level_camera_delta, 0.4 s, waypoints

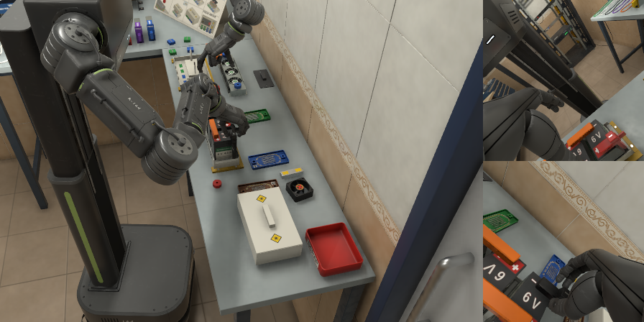R -19 858 1007, -1 100 0, 97 1 24, 22, tips 12 23 105, 20 57 105, 5 57 105, -8 34 55, -18 33 50. L -72 758 1203, 0 100 0, 97 0 24, 81, tips 12 11 103, 20 -89 104, 6 -90 105, -8 -34 55, -18 -33 50. Base. Camera 1886, 0 69 72, 100 -1 0

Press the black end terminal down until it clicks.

R499507502500500500499t500499500i500499500m500499500r500500500l500500500 L500500500t500500500i500500500m500500500l501500499 B500500500
